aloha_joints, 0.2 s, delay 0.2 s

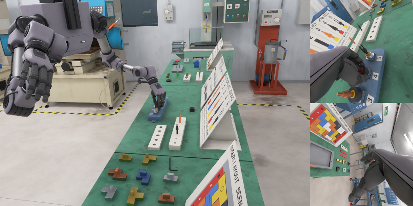R joints 25 32 122 -7 -104 -2, 483 -506 443, 2 -58 -82, 96 -23 19, 96, tips 15 -12 123, 26 105 124, 5 106 125, -16 106 122, -40 102 103. L joints -26 32 117 37 -51 -14, 342 352 64, 0 1 -100, -91 42 1, 25, tips 16 -28 124, 22 -67 125, 5 -68 125, -12 -42 56, -28 -39 51. Torso joints 613. Base. Camera 1120 -871 666, -51 78 -38, 85 53 -6
[-0.458, 0.564, 2.038, 0.639, -0.891, -0.244, 0.26, 0.016, -0.028, 0.124, 0.022, -0.067, 0.125, 0.005, -0.068, 0.125, -0.012, -0.042, 0.056, -0.028, -0.039, 0.051, 0.439, 0.559, 2.128, -0.117, -1.812, -0.027, 1.00, 0.015, -0.012, 0.123, 0.026, 0.105, 0.124, 0.005, 0.106, 0.125, -0.016, 0.106, 0.122, -0.040, 0.102, 0.103, 0.613, 0.000, 0.000, 0.000]

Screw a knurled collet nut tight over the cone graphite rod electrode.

[-0.386, 0.695, 1.973, 1.042, -0.981, -0.714, 0.25, 0.016, -0.027, 0.124, 0.022, -0.068, 0.125, 0.005, -0.068, 0.125, -0.012, -0.042, 0.056, -0.028, -0.039, 0.051, 0.438, 0.560, 2.130, -0.116, -1.812, -0.025, 1.00, 0.015, -0.012, 0.123, 0.026, 0.105, 0.124, 0.005, 0.106, 0.125, -0.016, 0.106, 0.122, -0.040, 0.102, 0.103, 0.613, 0.000, 0.000, 0.000]
